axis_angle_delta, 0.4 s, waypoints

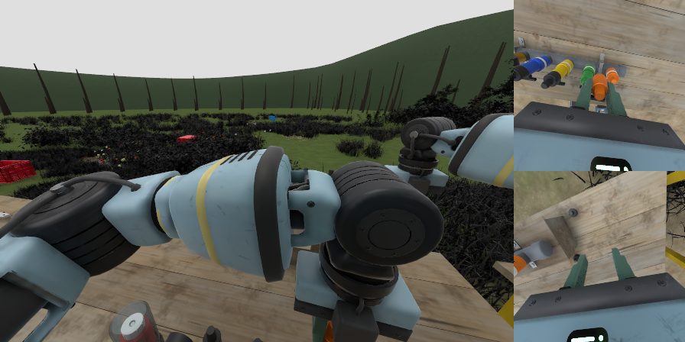R 602 -382 230, 0 -1 -100, -32 -95 1, 45. L 348 -101 205, 0 1 -100, -25 -97 0, 25. Base. Camera 217 0 501, 93 0 -37, 0 -100 0

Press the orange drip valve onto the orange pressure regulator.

right position: 0.0 0.0 0.0
left position: -3.1 -3.5 -4.0; rotation: -0.06 0.15 0.99 2.6; gripper: 0.0
base: 0.0 0.0 0.0
